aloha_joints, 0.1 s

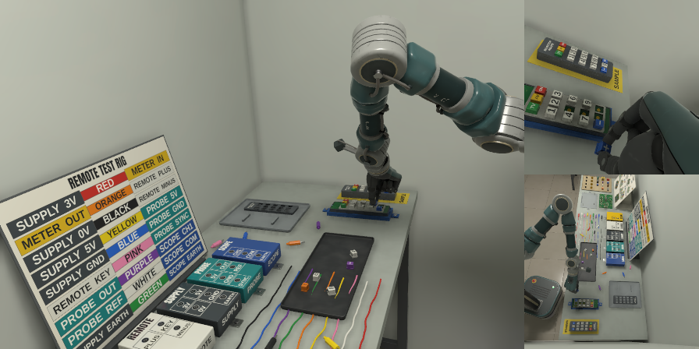R joints 127 24 110 137 16 8 -81, 10 -481 83, -3 -18 -98, -100 0 3, 1, tips 15 35 124, 17 57 126, 7 45 63, -10 43 56, -22 42 51. Torso joints 631. Base. Camera 1039 26 561, -70 -64 -32, -64 76 -10
[2.222, 0.423, 1.914, 2.399, 0.285, 0.140, -1.420, 0.01, 0.015, 0.035, 0.124, 0.017, 0.057, 0.126, 0.007, 0.045, 0.063, -0.010, 0.043, 0.056, -0.022, 0.042, 0.051, 0.631, 0.000, 0.000, 0.000]

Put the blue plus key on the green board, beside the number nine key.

[2.327, 0.637, 1.765, 2.429, 0.157, -0.181, -1.532, 0.00, 0.017, 0.046, 0.120, 0.018, 0.045, 0.121, 0.007, 0.045, 0.063, -0.010, 0.043, 0.056, -0.021, 0.042, 0.051, 0.631, 0.000, 0.000, 0.000]
